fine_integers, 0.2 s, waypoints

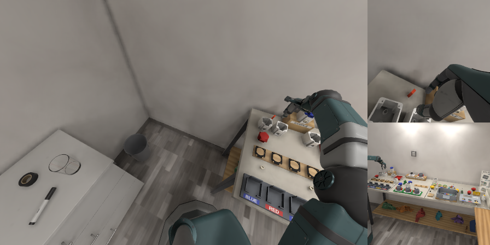R 592 521 115, -6 7 -100, 81 59 -1, 16, tips 14 25 125, 15 69 125, 6 43 74. Base. Head 76 55. Camera -43 243 633, 14 56 -82, 97 -24 0
59221,52146,11473,-13905,-27214,-514,1610,1449,2523,12458,1525,6947,12506,611,4319,7385,0,0,0,13279,9591

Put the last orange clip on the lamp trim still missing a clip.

61620,55020,11443,-13921,-27255,-639,1600,1401,2601,12512,1511,6921,12500,621,4346,7346,-3,0,0,13274,9590
